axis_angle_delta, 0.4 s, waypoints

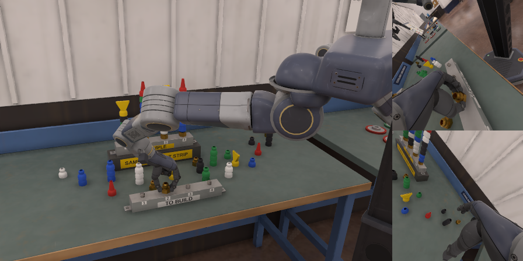R 407 -417 1107, 0 0 -100, 100 0 0, 96, tips 15 -12 123, 24 105 124, 6 106 125, -10 40 66, -21 39 60. L 516 185 910, 0 -1 -100, 48 88 -1, 22, tips 16 -27 124, 25 -64 126, 6 -65 125, -10 -42 56, -22 -42 51. Base. Camera -221 866 1555, 61 -68 -40, -74 -67 2

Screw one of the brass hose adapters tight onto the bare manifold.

right position: 0.0 -0.1 -0.1; thumb: 0.0 0.0 0.0; index: 0.0 0.0 0.0; middle: 0.0 0.0 0.0; ring: 0.0 0.0 0.0; little: 0.0 0.0 0.0
left position: 0.2 -0.1 -0.1; rotation: 0.00 0.01 -1.00 28.7; gripper: 0.8; thumb: 0.0 -2.1 -0.6; index: -0.2 1.1 -0.3; middle: 0.0 1.0 -0.4; ring: -0.1 -0.2 -0.1; little: 0.0 0.0 0.0
base: 0.0 0.0 0.0
